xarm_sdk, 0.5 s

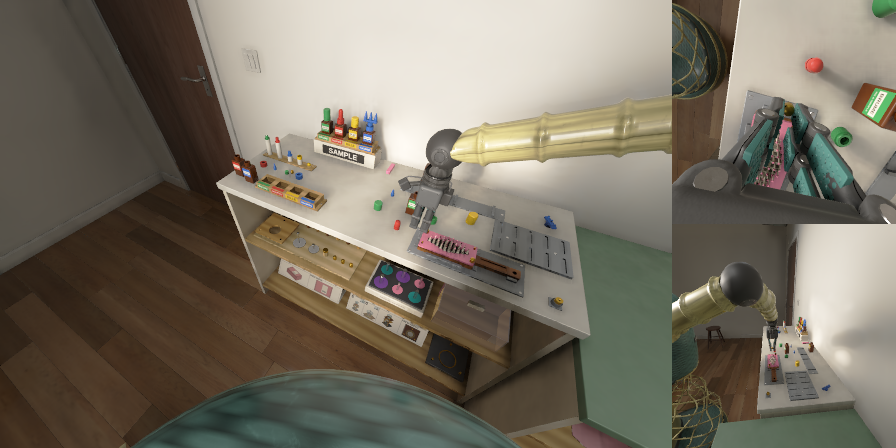R 679 -139 77, 1 1 -100, 94 -34 1, 12. Base. Head 10 45. Camera 130 13 593, 69 12 -71, 17 -99 0
arm.set_servo_cartesian([679.2, -139.2, 76.9, 179.6, -0.7, 70.0])
arm.set_gripper_position(88)
base.move(0.0, 0.0, 0.0)
head.move(9.6, 45.3)

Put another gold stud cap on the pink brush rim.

arm.set_servo_cartesian([651.7, -263.2, 88.7, 179.6, -0.3, 70.0])
arm.set_gripper_position(0)
base.move(-0.1, 0.0, 0.0)
